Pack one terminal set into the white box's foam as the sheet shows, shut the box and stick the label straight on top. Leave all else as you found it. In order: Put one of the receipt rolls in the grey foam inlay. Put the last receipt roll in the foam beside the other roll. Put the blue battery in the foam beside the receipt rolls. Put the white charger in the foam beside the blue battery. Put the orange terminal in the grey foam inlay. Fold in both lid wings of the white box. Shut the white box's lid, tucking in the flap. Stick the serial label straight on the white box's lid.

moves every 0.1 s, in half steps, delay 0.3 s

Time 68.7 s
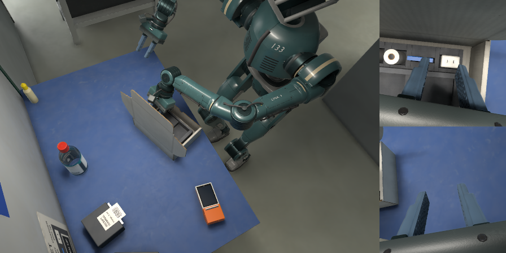C563 R470741460456574450426501567040e521700557 L488761393470589467436507577037e564706369

L559482475494532481540
L560482467494532481535
L560482459496532482500
L562484453496534482500
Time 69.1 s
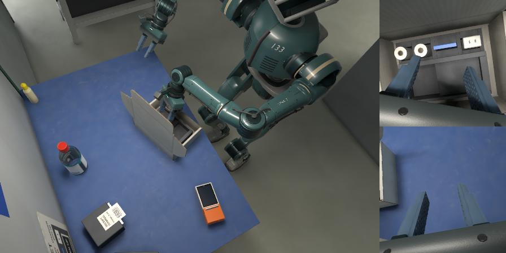C563 R470741460456574450426501567040e521700557 L500756390475592469459519589065e569702359

L562486447496534482500
L561490444497532482500
L561490438497534482500
L560492436497534482500
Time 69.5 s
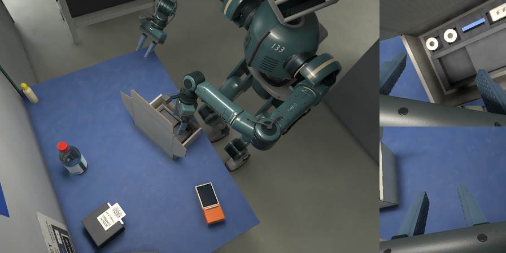C563 R470741460456574450426501567040e521700557 L513752381480593471486527595095e579698348

L557494431497534482500e566484459
L553496429499534485500e570488462
L551498429499534485500e568492468
L550500426499534485500e568492472
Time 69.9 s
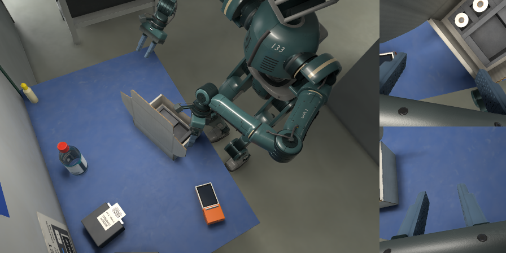C563 R470741460456574450426501567040e521700557 L527750367485595474514529595095e592695337

L546504427499536483500
L539504427499536485500
L536506425501536485500
L533508427501534485500
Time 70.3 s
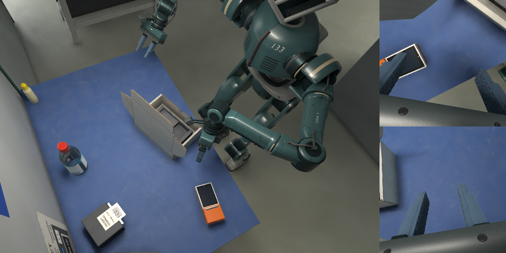C563 R470741460456574450426501567040e521700557 L538750351490597476541526587095e608693329

L526512429501536485500
L520514433501536485500
L513516437501536485500
L505518441503536486500
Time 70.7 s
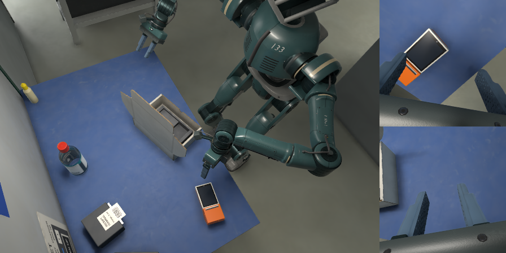C563 R470741460456574450426501567040e521700557 L545752336495598479565519573095e619693326

L498520442503536486500
L493522445502536488500
L490524448502536488500
L491522453504534489500
